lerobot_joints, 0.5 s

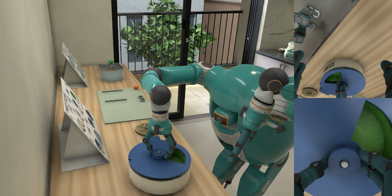R joints 120 27 -70 73 94 -96 -60, 526 63 101, 0 1 -100, -67 74 1, 44, tips 0 -30 145, 12 31 146, -12 31 146. L joints 149 110 -94 123 -59 91 73, 383 308 223, 11 -20 -97, 89 46 1, 126, tips 0 75 145, 12 -74 147, -12 -74 147. Torso joints 383. Base. Camera 953 772 675, -43 -81 -39, -89 46 1
{"right_j1.pos": 120.4, "right_j2.pos": 27.3, "right_j3.pos": -70.1, "right_j4.pos": 73.0, "right_j5.pos": 93.8, "right_j6.pos": -96.3, "right_j7.pos": -60.1, "right_grip.pos": 35, "right_thumb_x.pos": 0.0, "right_thumb_y.pos": -30.1, "right_thumb_z.pos": 144.7, "right_index_x.pos": 11.5, "right_index_y.pos": 30.7, "right_index_z.pos": 146.2, "right_middle_x.pos": -11.5, "right_middle_y.pos": 30.8, "right_middle_z.pos": 146.3, "left_j1.pos": 148.5, "left_j2.pos": 110.5, "left_j3.pos": -94.2, "left_j4.pos": 123.3, "left_j5.pos": -59.2, "left_j6.pos": 91.3, "left_j7.pos": 72.7, "left_grip.pos": 100, "left_thumb_x.pos": 0.0, "left_thumb_y.pos": 75.1, "left_thumb_z.pos": 145.4, "left_index_x.pos": 11.5, "left_index_y.pos": -74.1, "left_index_z.pos": 146.5, "left_middle_x.pos": -11.5, "left_middle_y.pos": -74.1, "left_middle_z.pos": 146.5, "t1.pos": 382.5, "forward.pos": 0.0, "left.pos": 0.0, "turn_left.pos": 0.0}

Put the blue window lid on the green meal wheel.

{"right_j1.pos": 119.2, "right_j2.pos": 27.1, "right_j3.pos": -70.5, "right_j4.pos": 73.5, "right_j5.pos": 92.9, "right_j6.pos": -95.3, "right_j7.pos": -59.9, "right_grip.pos": 23, "right_thumb_x.pos": 0.0, "right_thumb_y.pos": -4.6, "right_thumb_z.pos": 135.8, "right_index_x.pos": 11.5, "right_index_y.pos": 8.7, "right_index_z.pos": 140.2, "right_middle_x.pos": -11.5, "right_middle_y.pos": 8.7, "right_middle_z.pos": 140.2, "left_j1.pos": 148.5, "left_j2.pos": 110.5, "left_j3.pos": -94.2, "left_j4.pos": 123.3, "left_j5.pos": -59.2, "left_j6.pos": 91.3, "left_j7.pos": 72.7, "left_grip.pos": 100, "left_thumb_x.pos": 0.0, "left_thumb_y.pos": 75.1, "left_thumb_z.pos": 145.4, "left_index_x.pos": 11.5, "left_index_y.pos": -74.1, "left_index_z.pos": 146.5, "left_middle_x.pos": -11.5, "left_middle_y.pos": -74.1, "left_middle_z.pos": 146.5, "t1.pos": 382.5, "forward.pos": 0.0, "left.pos": 0.0, "turn_left.pos": 0.0}
